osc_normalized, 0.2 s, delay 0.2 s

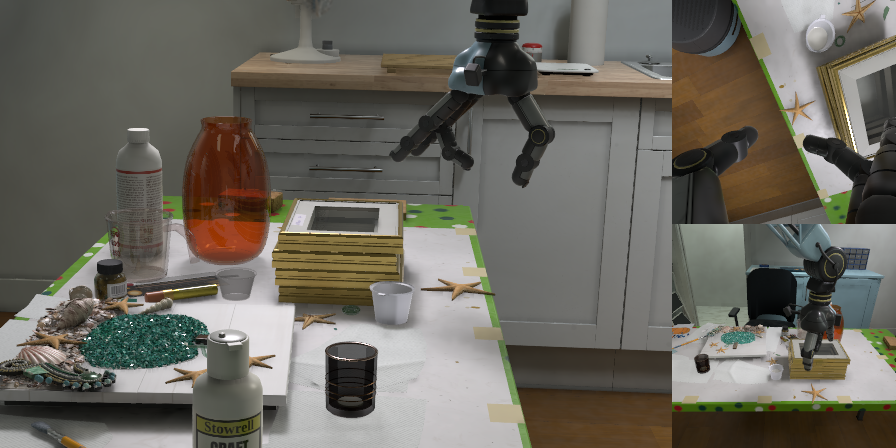R 765 -245 187, 0 1 -100, 94 34 0, 57, tips 0 -47 173, 30 125 157, 0 34 161, -30 125 157. Camera -233 929 471, 72 -65 -23, -66 -75 2

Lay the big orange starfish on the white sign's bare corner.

[0.030, -0.025, -0.087, 0.003, 0.003, -0.229, 0.52, 0.000, 0.005, 0.051, 0.000, -0.027, 0.018, 0.000, -0.067, -0.024, 0.000, -0.027, 0.018]
